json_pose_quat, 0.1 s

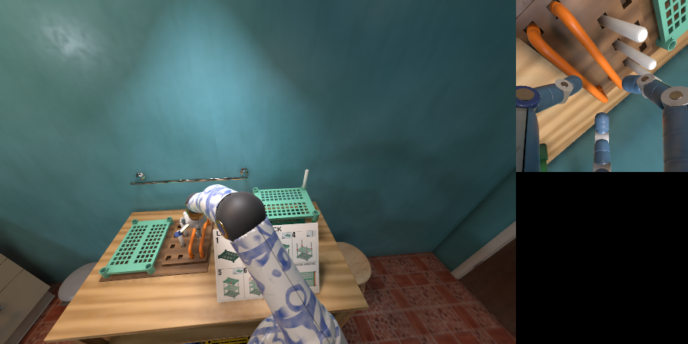R 571 388 173, 35 27 -90, 83 35 43, 50, tips 0 -33 147, 29 17 147, -29 16 146. Base. Camera 28 141 826, 83 -7 -56, -8 -100 0
{"arm": {"position": [0.571, 0.388, 0.173], "rotation": [0.075, 0.529, 0.817, 0.216], "gripper": 0.050, "thumb": [0.000, -0.033, 0.147], "index": [0.029, 0.017, 0.147], "middle": [-0.029, 0.016, 0.146]}, "base": [0.000, 0.000, 0.000]}

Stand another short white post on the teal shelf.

{"arm": {"position": [0.571, 0.390, 0.172], "rotation": [0.076, 0.530, 0.817, 0.215], "middle": [-0.028, 0.016, 0.146]}, "base": [-0.001, 0.028, 0.000]}
